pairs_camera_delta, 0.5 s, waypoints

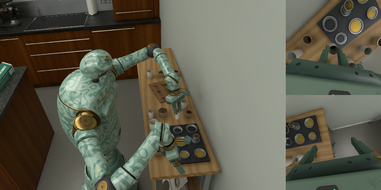R 163 291 982, 44 69 58, 8 61 -79, 110. L 210 96 1318, 22 87 45, -74 44 -50, 27. Base. Camera 1028, -6 -78 -62

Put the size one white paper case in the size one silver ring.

R: position x=+0 y=+0 z=+0 rotation rx=+0.1 ry=+0.0 rz=+0.0 | L: position x=+84 y=+77 z=-104 rotation rx=+0.3 ry=+6.4 rz=+4.8 grip=-2 | base forward=+0 left=+0 turn_left=+0.0
